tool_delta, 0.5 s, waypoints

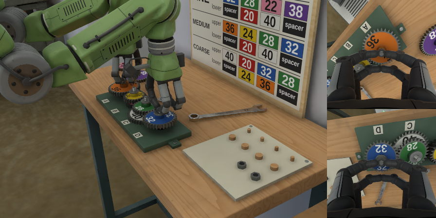R -21 404 757, 0 100 1, -40 -1 92, 11, tips 19 -13 130, 18 14 131, -18 6 127, -18 -6 127. L -127 403 945, 0 100 1, 22 -1 98, 11, tips 19 13 130, 18 -14 131, -18 -6 128, -18 6 128. Base. Camera 466, -3 47 88, 100 7 0

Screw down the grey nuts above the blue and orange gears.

R509484501501499629489t500506497i500490495m500498499r500503499 L500500502500500500489t500494497i500512494m500503498r500497498 B501500500
